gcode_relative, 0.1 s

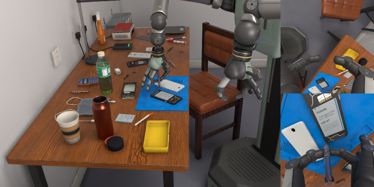R 499 -234 60, 1 -5 -100, 99 13 0, 5, tips 0 -13 129, 23 81 144, 0 10 131, -23 81 144. L 473 287 217, 18 1 -98, 98 -2 18, 26, tips 0 23 129, 23 -102 129, 0 -21 131, -23 -102 129. Base. Camera 1066 996 770, -30 -81 -49, -92 39 -8

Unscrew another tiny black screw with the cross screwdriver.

T1 G91 G1 X-0.1 Y0.8 Z0.1 A0.1 B0.1 C12.5 S0.0
T2 G91 G1 X0.0 Y0.0 Z0.0 A0.0 B0.0 C0.0 S26.5
